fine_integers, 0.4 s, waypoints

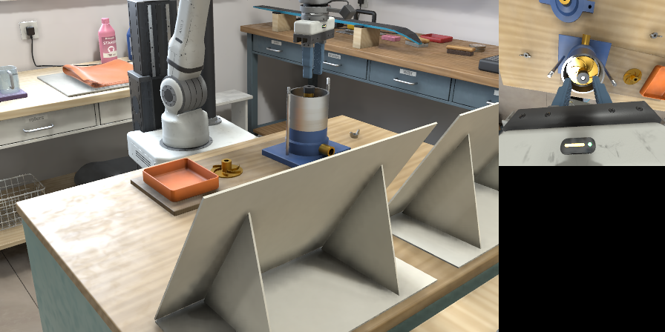R 515 131 227, 0 0 -100, 38 -92 0, 38. Camera 1540 -668 532, -79 48 -39, 52 85 0
51534,13140,22662,-30801,-6146,-4,3777

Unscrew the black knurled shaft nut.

50965,12765,22643,-30806,-6287,124,3777
